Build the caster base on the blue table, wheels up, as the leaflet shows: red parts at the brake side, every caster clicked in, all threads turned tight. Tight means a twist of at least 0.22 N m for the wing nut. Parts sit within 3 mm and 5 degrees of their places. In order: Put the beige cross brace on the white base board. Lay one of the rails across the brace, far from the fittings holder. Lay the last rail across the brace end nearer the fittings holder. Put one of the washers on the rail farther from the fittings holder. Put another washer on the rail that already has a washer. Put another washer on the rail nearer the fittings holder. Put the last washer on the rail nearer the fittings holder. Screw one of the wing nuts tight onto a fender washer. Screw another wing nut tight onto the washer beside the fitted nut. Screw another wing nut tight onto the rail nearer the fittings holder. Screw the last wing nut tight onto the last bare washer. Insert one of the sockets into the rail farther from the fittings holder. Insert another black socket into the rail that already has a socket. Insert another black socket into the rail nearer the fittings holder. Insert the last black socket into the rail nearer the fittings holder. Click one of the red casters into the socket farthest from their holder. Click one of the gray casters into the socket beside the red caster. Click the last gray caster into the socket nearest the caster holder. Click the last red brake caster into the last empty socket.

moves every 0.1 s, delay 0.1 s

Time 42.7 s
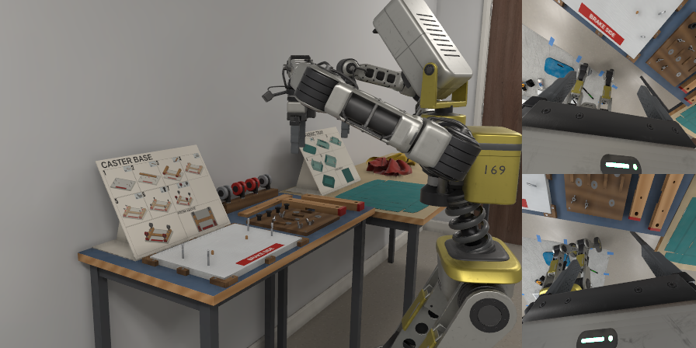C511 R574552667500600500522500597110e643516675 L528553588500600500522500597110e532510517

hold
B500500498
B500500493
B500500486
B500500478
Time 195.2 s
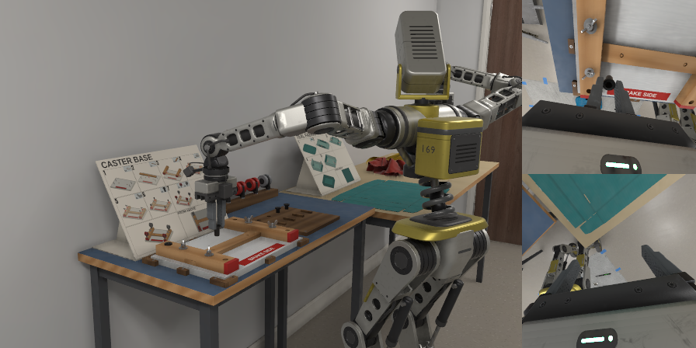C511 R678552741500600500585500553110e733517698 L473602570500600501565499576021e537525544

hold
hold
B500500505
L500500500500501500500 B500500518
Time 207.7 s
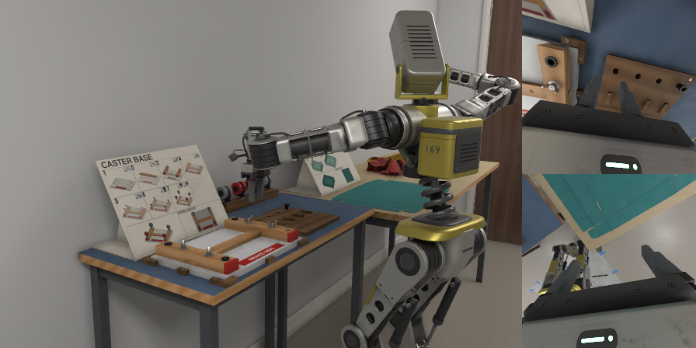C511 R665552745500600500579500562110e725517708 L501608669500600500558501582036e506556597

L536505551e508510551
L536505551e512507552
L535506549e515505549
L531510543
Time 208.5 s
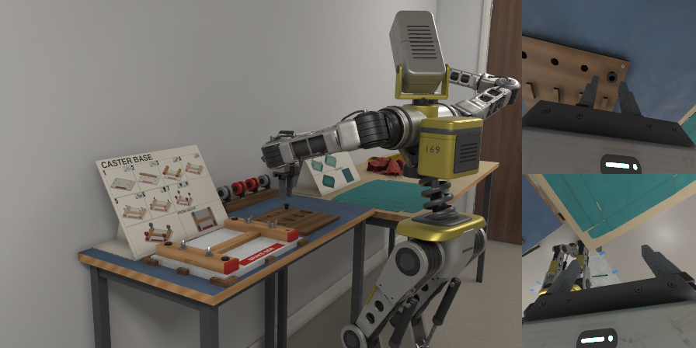C511 R665553745500600500579500562110e725517708 L528617705500600499558501582036e516563634

L501511501
hold
L499501500
hold
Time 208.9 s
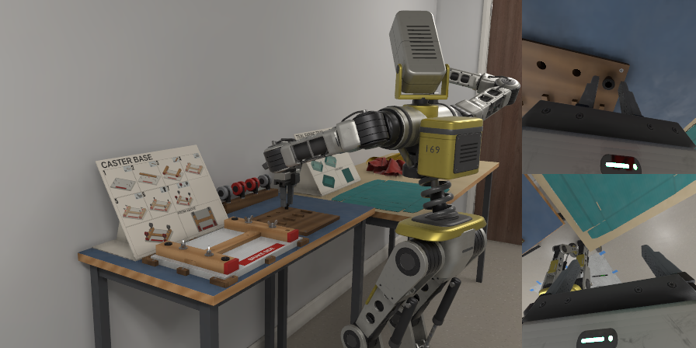C511 R665552745500600500579500562110e725517708 L529622706500600500558500582036e518566635

hold
L500500499500500500464
hold
L500500500
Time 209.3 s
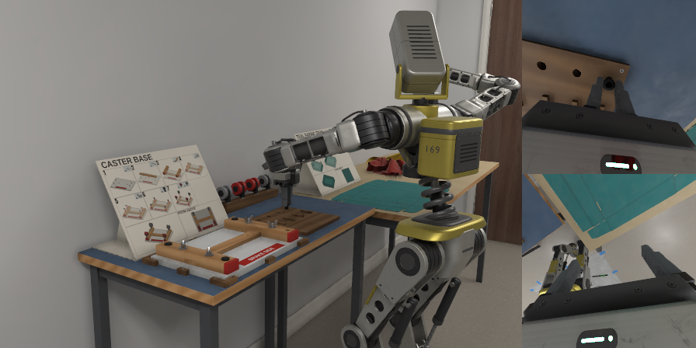C511 R665552745500600500579500562110e725517708 L528623706500600500558500582021e518566635

hold
L500497500
L500489500
L500476498
L500461491
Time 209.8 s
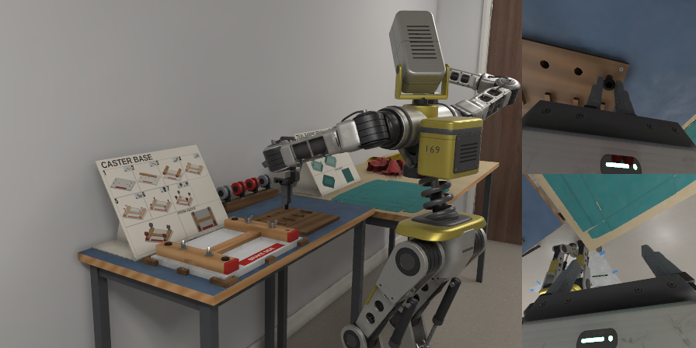C511 R665552745500600500579500562110e725517708 L528619706500600500558500582021e517565635

L499456479500498500500e485481482
L497465460500496500500
L496480445500495499500
L496493436499495499500
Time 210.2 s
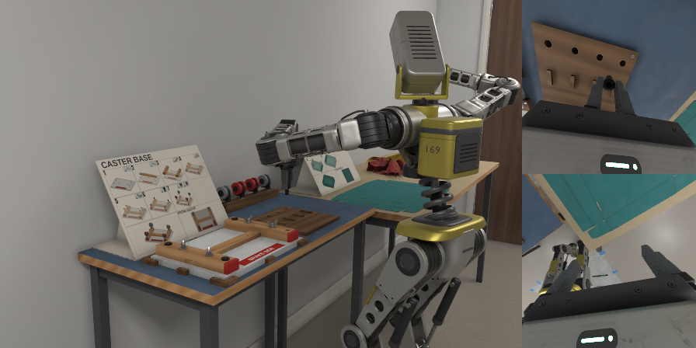C511 R665553745500600500579500562110e725517708 L528603694499600501555500584021e511559627

L497499434499495499500
L497501433499495499500
L497501433499494500500
L496501433499494500500
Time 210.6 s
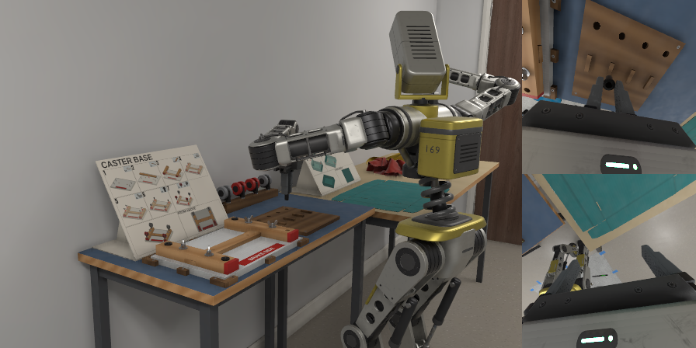C511 R665552745500600500579500562110e725517708 L526602666500600501548499588021e506558600

L496500433499495499500
L496500433499495499500
L497501434500495500500
L497500436500495500500
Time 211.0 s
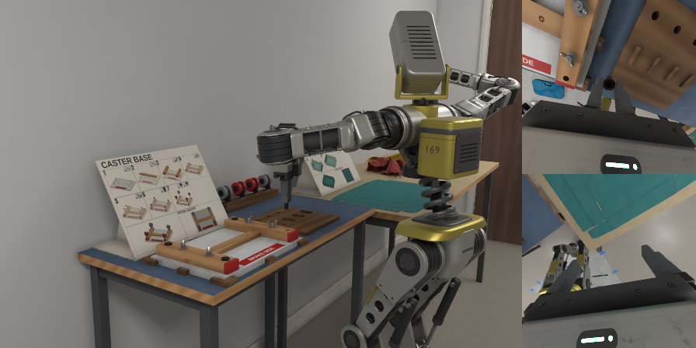C511 R665552745500600500579500562110e725517708 L524602637500600501541500591021e511548569

L497500443499495499500
L498500458499496499500e535471465
L499500474
L499500488500499500500
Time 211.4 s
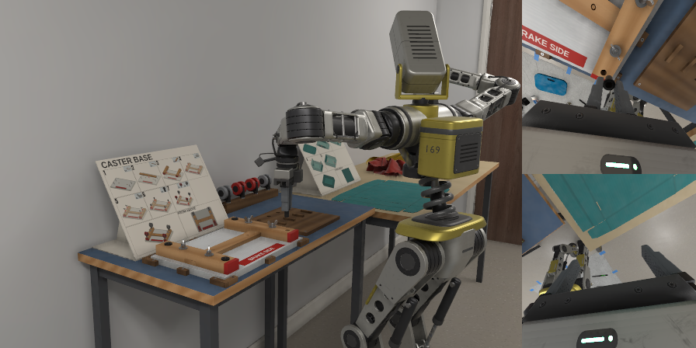C511 R665552745500600500579500562110e725517708 L523602616500600501535499594021e528531546

hold
hold
L501507500
L502515499
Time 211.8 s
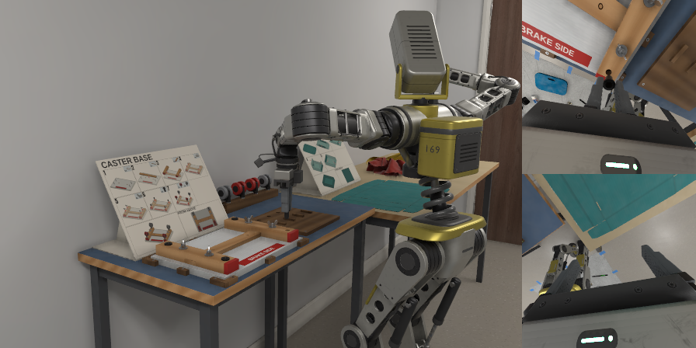C511 R665552745500600500579500562110e725517708 L522603614500600500535500594021e531530544

L502519499
L502520500
L501516500
L500511500
